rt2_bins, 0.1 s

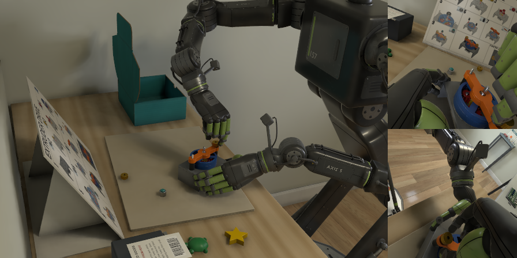R 400 -6 916, -1 0 -100, -47 88 0, 15, tips 15 25 125, 15 68 126, 7 43 74, -10 40 66, -22 39 59. L 423 48 848, 41 -74 -54, -88 -48 -1, 96, tips 16 15 121, 22 -111 121, 5 -110 124, -12 -103 122, -28 -104 103. Base. Camera 826 994 1529, -30 -83 -48, -95 32 5

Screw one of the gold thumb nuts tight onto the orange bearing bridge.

0 128 128 126 128 128 168 215 128 128 128 128 128 128 128 128 128 128 128 128 128 128 128 128 128 128 128 128 128 0 128 128 128 128 128 128 128 128 128 128 128 128 128 128 128 128 128 128
